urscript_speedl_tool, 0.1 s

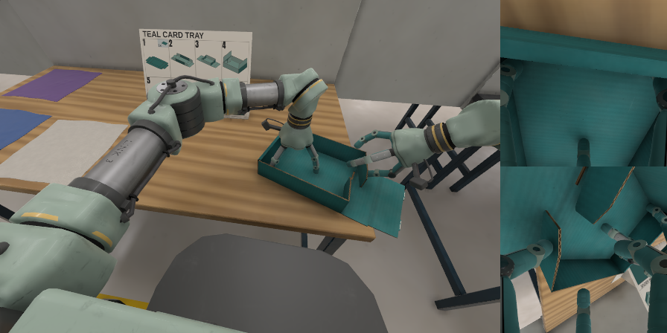R 302 395 372, -54 77 34, -65 -64 40, 80, tips 0 -48 147, 41 24 147, -41 24 147. L 125 460 427, 0 100 0, -9 0 100, 142, tips 0 82 146, 71 -41 146, -71 -41 147. Base. Head 10 48. Camera 1275, 0 75 66, 100 0 0

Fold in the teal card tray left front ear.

speedl(in_tool([0.008, 0.059, 0.047, 0.00, 0.00, 0.00]), a=5) # right
rq_move(111) # right
set_thumb([0.000, 0.000, 0.000]) # right
set_index([0.000, 0.000, 0.000]) # right
set_middle([0.000, 0.000, 0.000]) # right
speedl(in_tool([0.000, 0.000, 0.000, 0.00, 0.00, 0.00]), a=5) # left
rq_move(16) # left
set_thumb([0.000, 0.000, 0.000]) # left
set_index([0.000, 0.000, 0.000]) # left
set_middle([0.000, 0.000, 0.000]) # left
set_base([0.000, 0.000, 0.00])
set_head([0.00, 0.00])
